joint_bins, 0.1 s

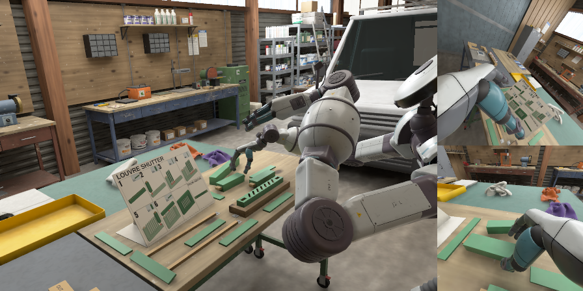R joints 75 50 -31 91 -127 64 -126, 887 -363 72, 18 46 -87, 93 -37 -1, 65, tips 22 15 153, 30 101 155, 6 101 154. L joints 114 47 -41 139 49 -115 136, 623 154 469, 69 -50 -53, -58 -81 1, 119, tips 21 13 152, 30 -130 154, 6 -130 154. Torso joints 396. Base. Camera 385 1165 708, 36 -89 -30, -93 -36 -6

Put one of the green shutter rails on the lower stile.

127 127 127 127 126 126 129 141 128 128 128 128 128 128 128 128 128 128 128 128 128 128 128 128 255 128 128 128 128 128 128 128 128 128 128 128 128 128
